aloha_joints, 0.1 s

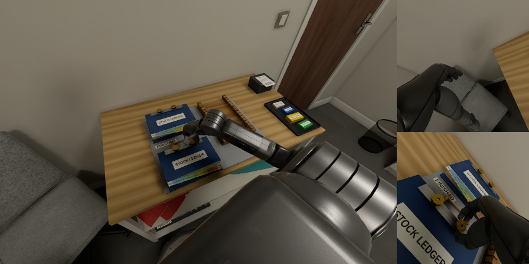R joints 2 42 -12 119 28 -73 25, 407 -292 82, -1 -1 -100, 100 6 -1, 25, tips 15 27 124, 23 69 126, 6 66 124, -10 43 56, -22 41 51. L joints 86 34 -50 97 58 -106 47, 524 172 441, 0 0 -100, -100 0 0, 96, tips 15 12 123, 21 -106 124, 4 -106 125, -13 -107 122, -28 -104 102. Torso joints 375. Base. Head -38 50. Camera 53 -49 663, 50 -40 -77, -62 -79 0
[1.506, 0.586, -0.875, 1.694, 1.006, -1.846, 0.819, 1.00, 0.015, 0.012, 0.123, 0.021, -0.106, 0.124, 0.004, -0.106, 0.125, -0.013, -0.107, 0.122, -0.028, -0.104, 0.102, 0.041, 0.736, -0.214, 2.078, 0.483, -1.270, 0.439, 0.26, 0.015, 0.027, 0.124, 0.023, 0.069, 0.126, 0.006, 0.066, 0.124, -0.010, 0.043, 0.056, -0.022, 0.041, 0.051, 0.375, 0.000, 0.000, 0.000, -0.664, 0.873]

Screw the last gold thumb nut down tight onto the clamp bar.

[1.507, 0.586, -0.875, 1.694, 1.006, -1.847, 0.819, 1.00, 0.015, 0.012, 0.123, 0.021, -0.106, 0.124, 0.004, -0.106, 0.125, -0.013, -0.107, 0.122, -0.028, -0.104, 0.102, 0.105, 0.920, -0.274, 1.949, 0.986, -1.044, -0.109, 0.26, 0.015, 0.028, 0.124, 0.023, 0.068, 0.126, 0.006, 0.066, 0.124, -0.010, 0.043, 0.055, -0.021, 0.041, 0.051, 0.375, 0.000, 0.000, -0.001, -0.664, 0.873]
